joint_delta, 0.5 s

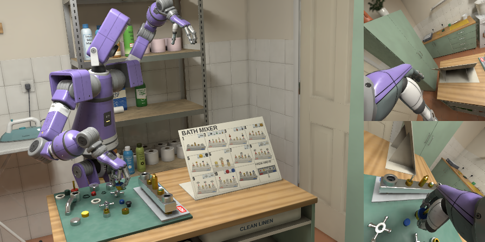R joints 11 43 10 110 52 -75 -9, 418 -350 105, 0 0 -100, 96 29 0, 25, tips 15 27 124, 24 67 125, 6 66 125, -10 42 56. L joints 16 133 35 95 126 -83 28, 348 279 616, 0 0 -100, -100 0 0, 96, tips 15 12 123, 21 -106 124, 4 -106 125, -13 -107 122. Torso joints 525. Base. Camera 1454 -1400 704, -55 80 -24, 83 55 -7

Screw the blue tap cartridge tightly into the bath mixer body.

R599494378525576454409485t501511497i499494499m500495498r500500501 L499500500500500501500500 B500500500
